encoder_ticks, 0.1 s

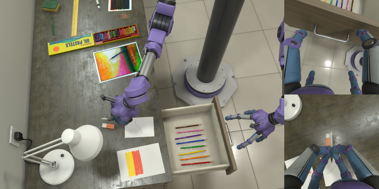R joints 37 9 63 126 111 2, 714 -463 261, 11 -42 -90, -69 62 -38, 7, tips 0 -13 178, 13 0 177, 1 14 178, -14 -1 178. L joints 18 6 65 65 -95 98, 598 180 77, 9 -50 -86, -25 -85 47, 195, tips 0 110 179, 110 0 179, 0 -110 179, -110 0 179. Camera 1127 -179 1492, -41 -14 -90, -20 98 -6
2471,2150,2765,3487,3316,2068,7,0,-13,178,13,0,177,1,14,178,-14,-1,178,2249,2113,2784,2789,967,3165,195,0,110,179,110,0,179,0,-110,179,-110,0,179

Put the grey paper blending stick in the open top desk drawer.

2460,2118,2818,3502,3345,2023,3,0,-12,177,11,0,176,0,11,177,-12,0,177,2248,2113,2784,2789,968,3165,195,0,110,179,110,0,179,0,-110,179,-110,0,179
